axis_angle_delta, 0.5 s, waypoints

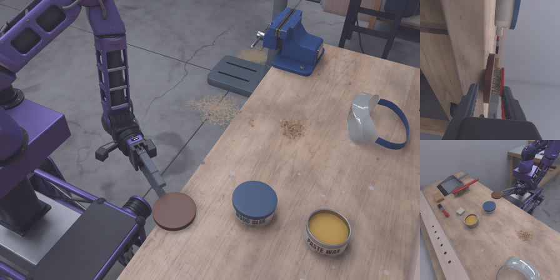R 439 93 11, 86 -50 -8, 7 -4 100, 34. Camera 807 -361 746, -33 62 -71, 88 47 0

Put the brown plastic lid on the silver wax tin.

position: 1.5 -1.0 -0.2
